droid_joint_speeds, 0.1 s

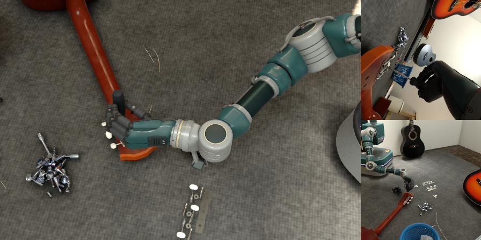R joints 20 34 -23 76 133 62 -169, 600 -489 158, 3 -98 -19, 100 1 6, 19, tips 3 28 123, 21 61 125, 4 63 126, -14 64 123, -27 63 109. Torso joints 8. Camera 823 -86 1004, -34 -33 -88, -80 60 8

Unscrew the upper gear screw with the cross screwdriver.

[-0.60, 0.64, 0.03, 0.36, -0.34, -1.10, 0.87, 0.96, 0.000, 0.000, 0.000, 0.000, 0.000, 0.000, 0.000, 0.000, 0.000, 0.000, 0.000, 0.000, 0.000, 0.000, 0.000, 0.000]
